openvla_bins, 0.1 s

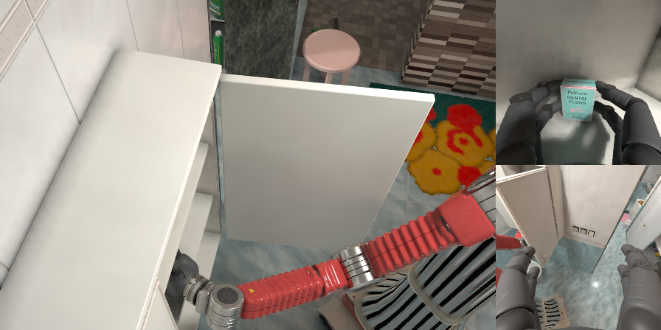R 573 -390 1059, -88 32 35, -14 -88 45, 126, tips 18 -74 147, 18 74 147, -18 74 147, -18 -74 147. L -238 194 1110, -81 -41 42, 57 -69 44, 45, tips 18 31 146, 18 -30 146, -18 -31 146, -18 30 146. Camera 1093, 2 -54 -84

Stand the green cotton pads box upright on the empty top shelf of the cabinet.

128 128 128 128 128 128 255 128 128 128 128 128 128 128 128 128 128 128 128 130 128 128 128 123 120 61 128 128 128 128 128 128 128 128 128 128 128 128
